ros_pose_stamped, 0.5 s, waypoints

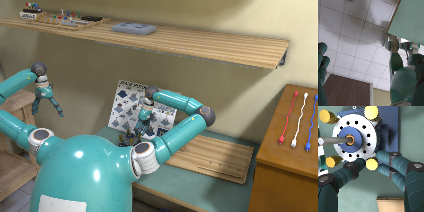R 407 -112 981, -13 27 -95, 94 -29 -21, 17, tips 0 -17 145, 12 16 147, -12 18 146. L 320 341 1095, 0 0 -100, 0 -100 0, 126, tips 0 75 145, 12 -74 147, -12 -74 147. Camera -834 -500 1815, 86 20 -46, 22 -98 0
right_pose: {position: {x: 0.4074, y: -0.1116, z: 0.9808}, orientation: {x: -0.801, y: -0.579, z: -0.027, w: 0.148}}
right_gripper: {position: 0.0167}
right_thumb: {thumb_x: 0.0000, thumb_y: -0.0169, thumb_z: 0.1455}
right_index: {index_x: 0.0115, index_y: 0.0160, index_z: 0.1469}
right_middle: {middle_x: -0.0115, middle_y: 0.0176, middle_z: 0.1463}
left_pose: {position: {x: 0.3196, y: 0.3415, z: 1.0947}, orientation: {x: 1.000, y: 0.000, z: 0.000, w: 0.000}}
left_gripper: {position: 0.1261}
left_thumb: {thumb_x: 0.0000, thumb_y: 0.0751, thumb_z: 0.1454}
left_index: {index_x: 0.0115, index_y: -0.0740, index_z: 0.1466}
left_middle: {middle_x: -0.0115, middle_y: -0.0740, middle_z: 0.1466}

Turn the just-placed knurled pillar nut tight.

right_pose: {position: {x: 0.4075, y: -0.1133, z: 0.9802}, orientation: {x: -0.507, y: -0.849, z: -0.084, w: 0.126}}
right_gripper: {position: 0.0000}
right_thumb: {thumb_x: 0.0000, thumb_y: -0.0098, thumb_z: 0.1444}
right_index: {index_x: 0.0115, index_y: 0.0086, index_z: 0.1458}
right_middle: {middle_x: -0.0115, middle_y: 0.0125, middle_z: 0.1464}
left_pose: {position: {x: 0.3197, y: 0.3414, z: 1.0947}, orientation: {x: 1.000, y: 0.000, z: 0.000, w: 0.000}}
